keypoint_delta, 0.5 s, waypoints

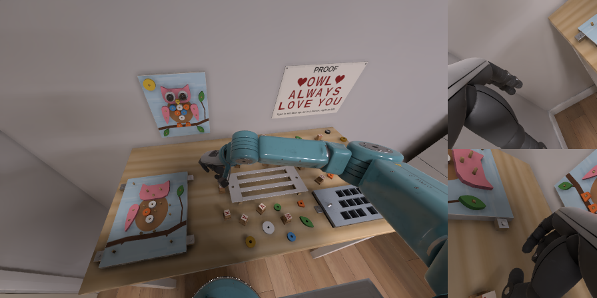R -41 455 310, 0 100 0, -78 0 63, 15, tips 17 26 107, 17 68 108, 6 44 74. L -492 353 44, 0 100 0, 32 0 -95, 96, tips 15 12 123, 21 -106 124, 4 -106 125. Base. Head -9 46. Camera 519, 0 72 70, 100 0 0

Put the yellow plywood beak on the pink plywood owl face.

R680500581498500491506500511t500501500i500499500m500500500 L500500500500500500500500500 B500500500 E499500
